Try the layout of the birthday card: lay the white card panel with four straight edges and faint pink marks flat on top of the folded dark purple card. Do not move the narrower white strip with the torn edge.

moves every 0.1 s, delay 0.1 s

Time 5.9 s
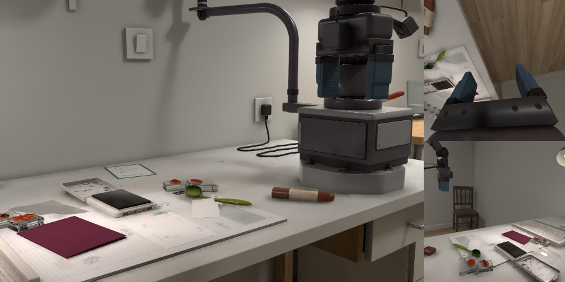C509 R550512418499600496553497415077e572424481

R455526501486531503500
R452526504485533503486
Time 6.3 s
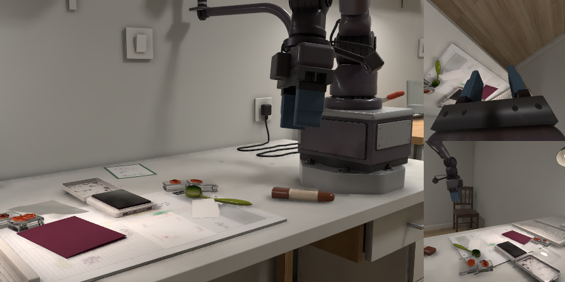C509 R530524419488597478510479403050e567426478

R450521518483534502500
R451518522482533502500
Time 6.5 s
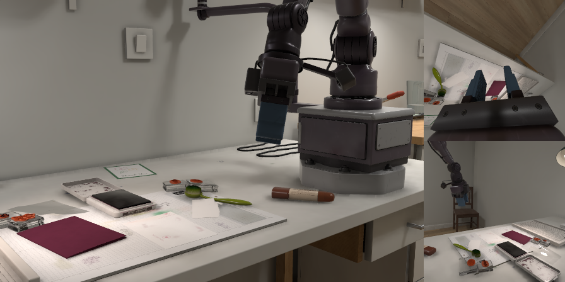C509 R519529422480593469485466407037e562428477

R454516525482532503500
R458513528483530503500
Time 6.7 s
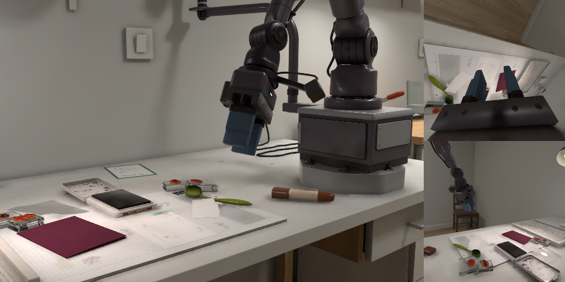C509 R509533428470588463463454419037e556430479

R467509525485525502500
R477505519488518501500
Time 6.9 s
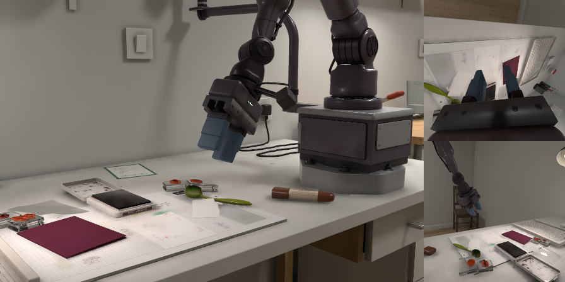C509 R500535434460583460448444435037e547432483

R487503511493510501500
R495501504
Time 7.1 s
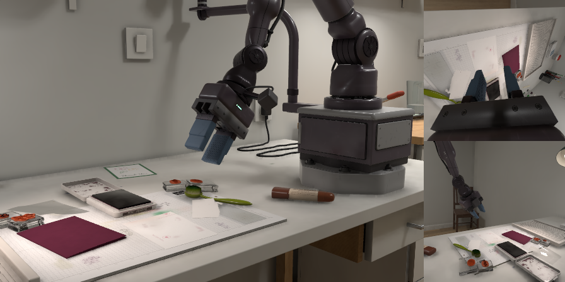C509 R496536437455579459442439446037e541433488

hold
hold
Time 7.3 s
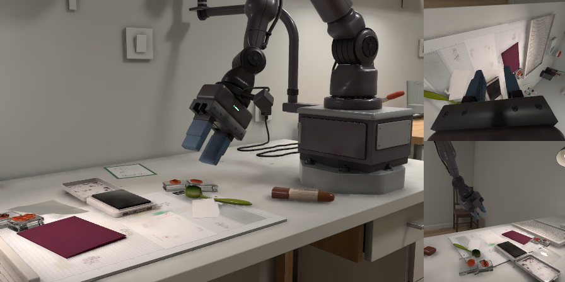C509 R495536438454579459441438448037e540434489

R494506501500501500500
R486513502500503501500
R478520504499504502500
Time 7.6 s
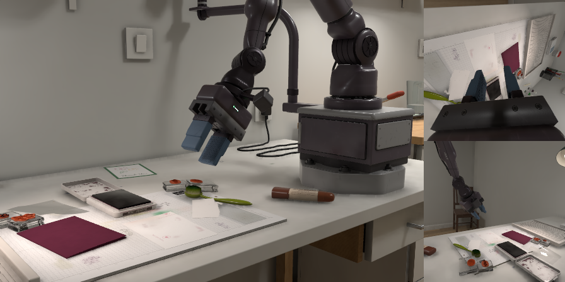C509 R494537438454579459441438448037e539434489

R472526505498505502500
R468530505498506503500
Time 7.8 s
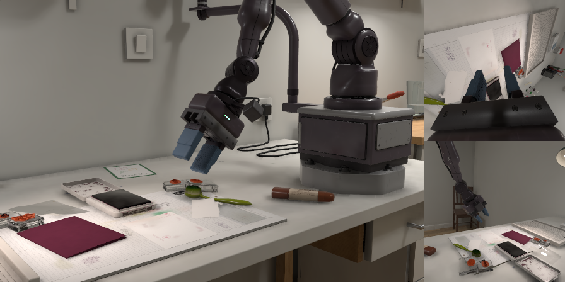C509 R490542439451578460440437450037e535438488

R467531505498506503500
R474530505498505502500
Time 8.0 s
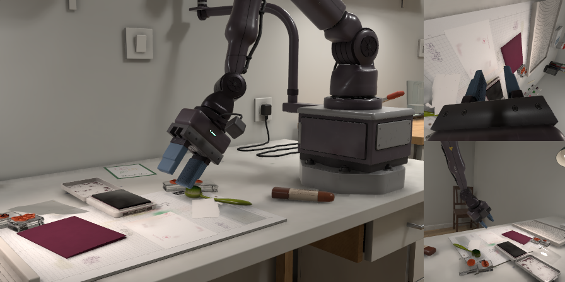C509 R483548440448576461439435454037e529445488

R483527503499504501500
R492521502
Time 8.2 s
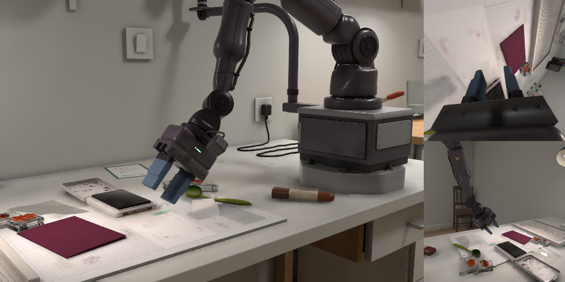C509 R477555441446575462439434457037e523452488

R498514501
R500507500
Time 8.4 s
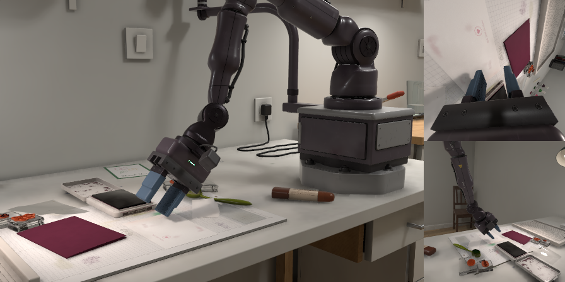C509 R474560441445575463438433459037e521457487

hold
R500501500
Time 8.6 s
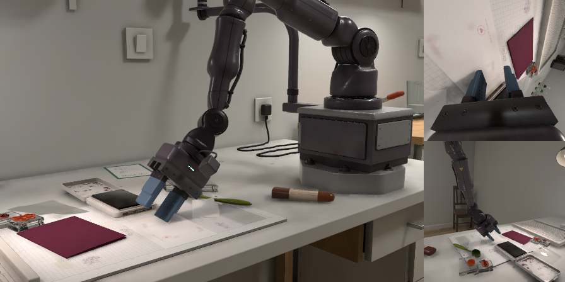C509 R474562441445574463438433459037e520458487

hold
R502501499
R507501492
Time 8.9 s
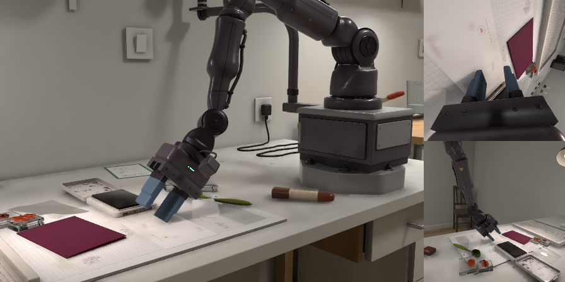C509 R474562441445575463438433459037e520458487

R513501483
R519501475
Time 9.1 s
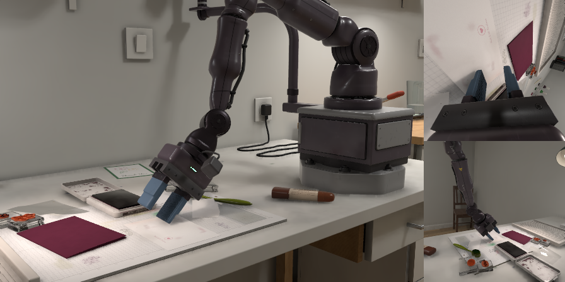C509 R476562439445574463438433459036e521458486

R523501471e518500471
R525501469
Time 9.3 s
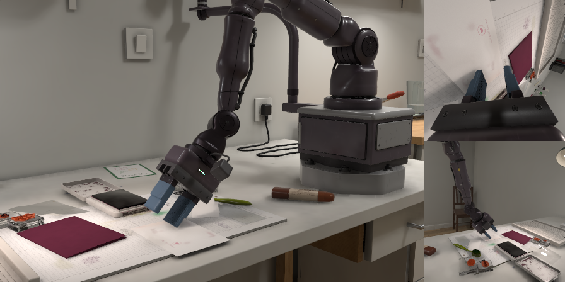C509 R480562433445574463438433459036e524458481

R524501470
R520501475
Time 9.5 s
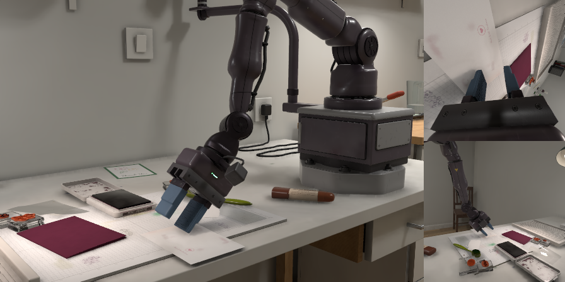C509 R485562427445574463438433459037e528458475

R515501481
R509501490
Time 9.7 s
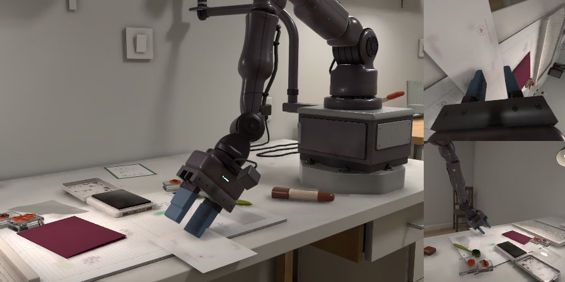C509 R489562422444574463438433459037e532458470

hold
R501501499
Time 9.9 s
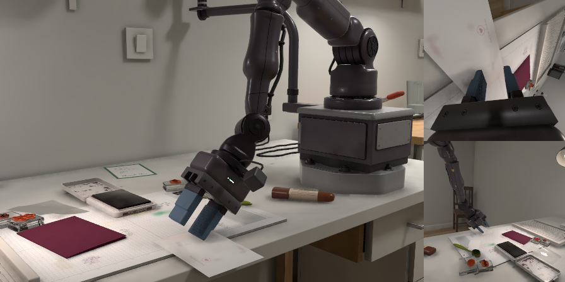C509 R490562420444574463438433459036e534458468

hold
R501500500500500501500
R501491500498502503500
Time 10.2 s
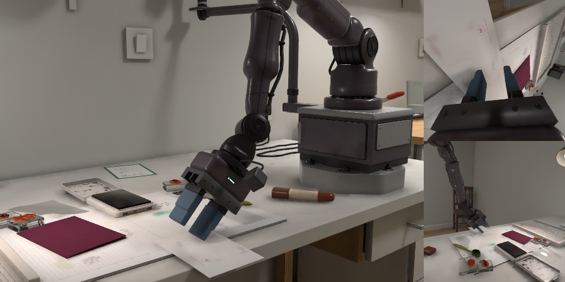C509 R491562420444574463438433459037e534459468

R504482499496504505500
R517484494495506509500
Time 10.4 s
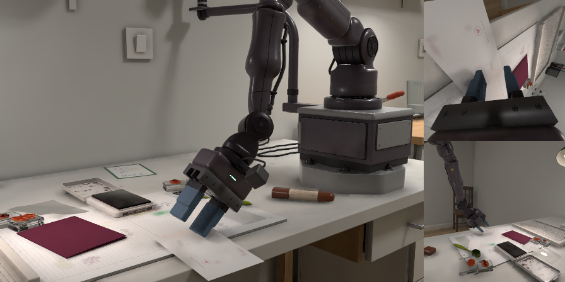C509 R491559420441572463439431461037e534458468

R531492488494508512500
R540499485494510514500
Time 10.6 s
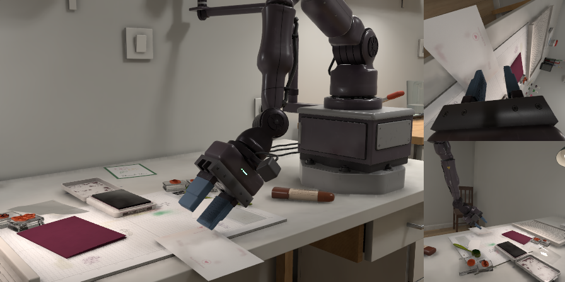C509 R496556418434566463443425467037e537456467

R542503485494510514500
R542505485494510514500
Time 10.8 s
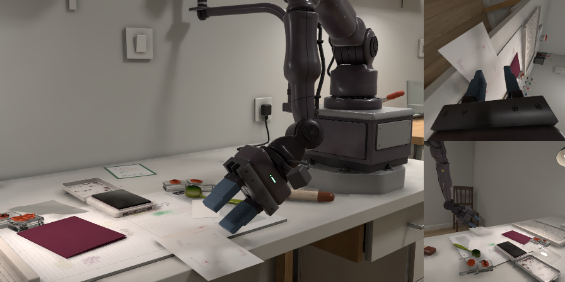C509 R505556415425557466449418475037e542458461

R540507485494509513500
R531516488495507510500
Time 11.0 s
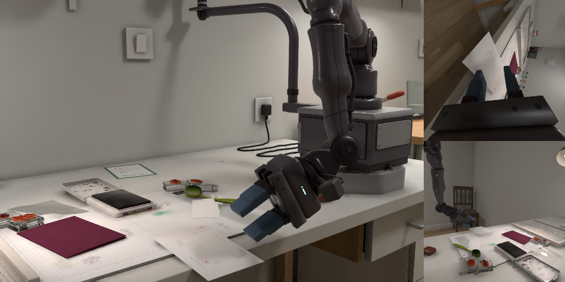C509 R514557411417547469456412483037e549463455

R519524493497504506500
R508524497499502503500
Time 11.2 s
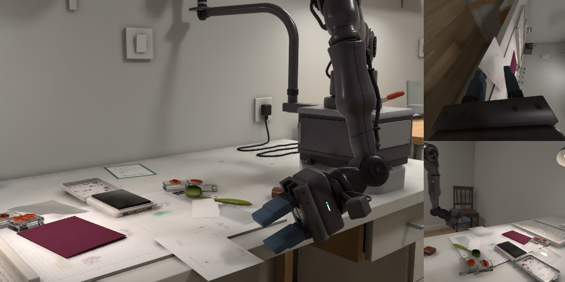C509 R520562409413540472462409487037e554470450

R502518499
R500510500
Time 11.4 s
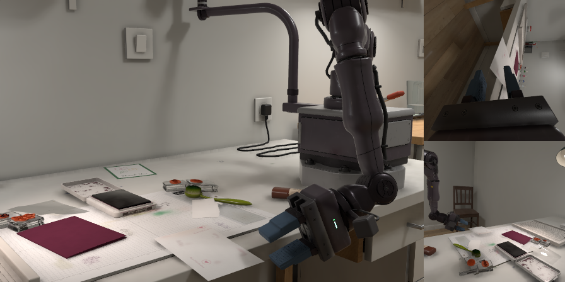C509 R521567409412539473463408488037e556476447

hold
hold
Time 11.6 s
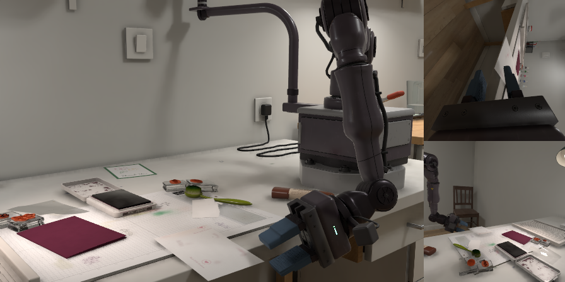C509 R521568409412539472463408488037e556479447

hold
R491499497
R483498494500501500500
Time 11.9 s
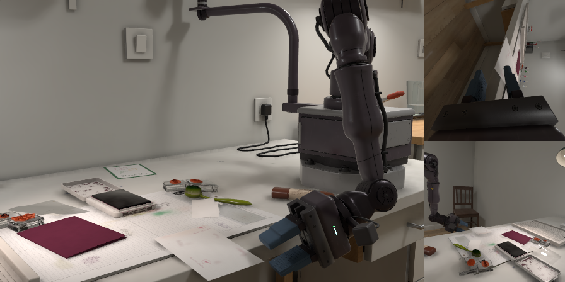C509 R521568409412539472463408488037e556479447

R482498493
R486499494500501500500
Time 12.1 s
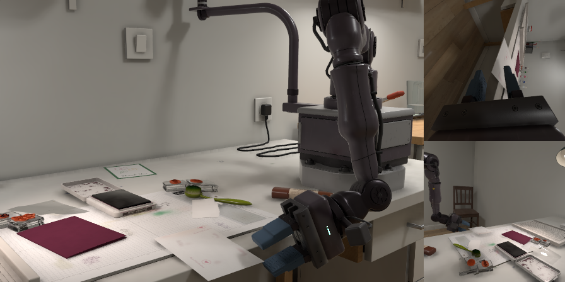C509 R518568408412539473463408488037e554479447

R491499497
hold
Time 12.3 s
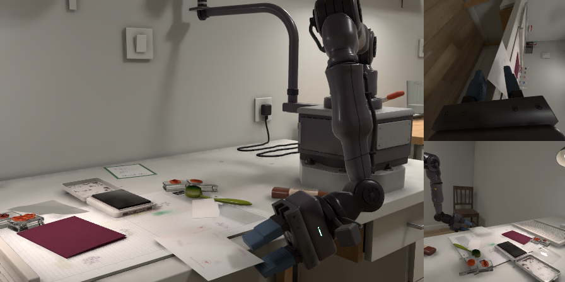C509 R514568406412539473463408489037e553479448

hold
R501500500500500500463
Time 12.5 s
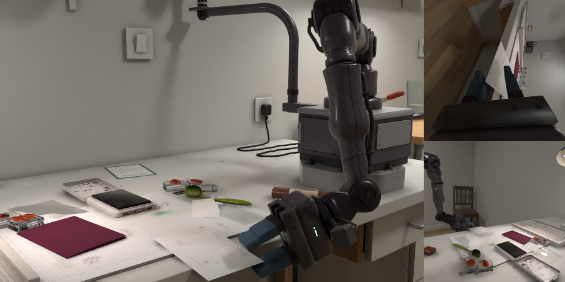C509 R513567406412539474463408489037e553479448

hold
hold
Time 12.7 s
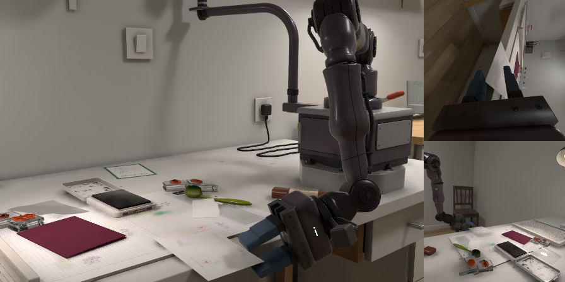C509 R514567406412539474463408489026e553479448

hold
hold
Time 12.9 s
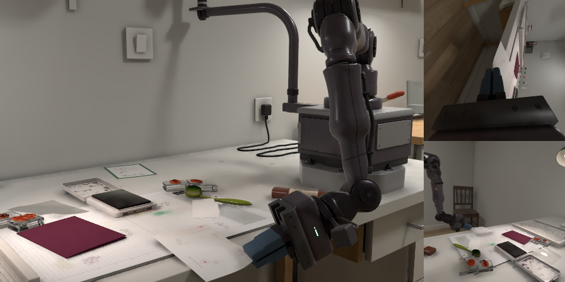C509 R514567406412539474463408489002e553479448

hold
hold
R498490501500499500500
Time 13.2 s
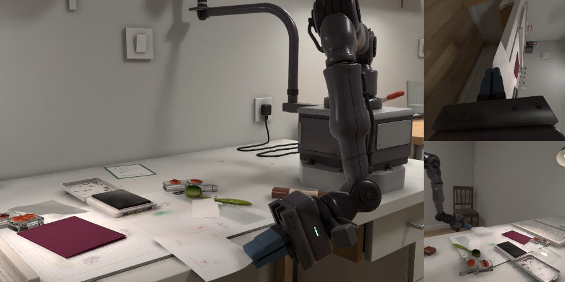C509 R514567406412539474463408489002e553479448

R496479501500498500500
R493468502500497501500
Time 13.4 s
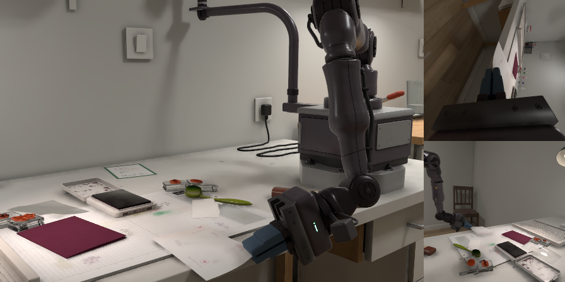C509 R513564406412539473463408488002e553477448

R490462503501496502500
R482461506501495502500
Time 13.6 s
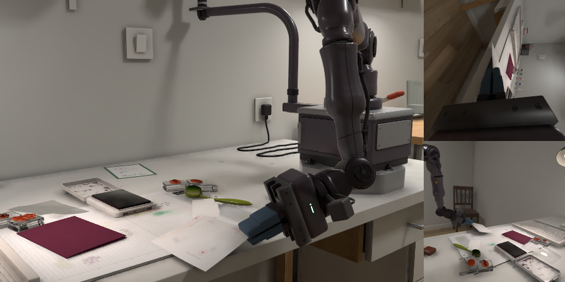C509 R512557407412538470464407487002e552471450

R473466509501494503500
R463479512502493503500
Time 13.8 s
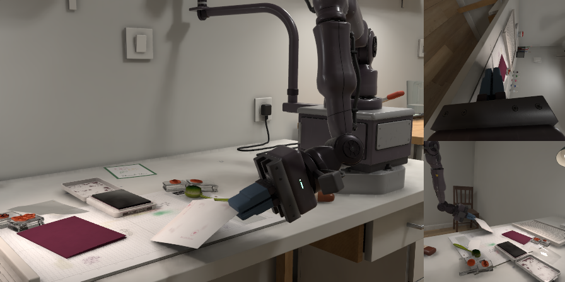C509 R507548408413537467466407485002e551463453

R455492515502492504500
R452500517501492504500
